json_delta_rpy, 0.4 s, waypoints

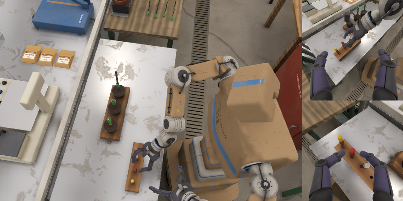R 503 95 158, 61 33 -72, 50 -87 2, 37, tips 0 -27 146, 0 26 147. L 392 190 284, 40 -68 -61, -86 -51 0, 126, tips 0 75 146, 0 -74 147. Base. Camera 520 392 1387, -9 -46 -88, -99 12 4

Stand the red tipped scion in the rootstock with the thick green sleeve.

{"right": {"position": {"x": 11.9, "y": 5.1, "z": -21.5}, "rotation": {"roll": 0.3, "pitch": -1.2, "yaw": 0.0}, "grip": 0.17, "thumb": {"thumb_x": 0.0, "thumb_y": 8.0, "thumb_z": 0.0}, "index": {"index_x": 0.0, "index_y": -9.3, "index_z": 0.0}}, "left": {"position": {"x": 0.5, "y": 0.2, "z": -0.2}, "rotation": {"roll": 0.1, "pitch": 0.0, "yaw": 0.0}}}
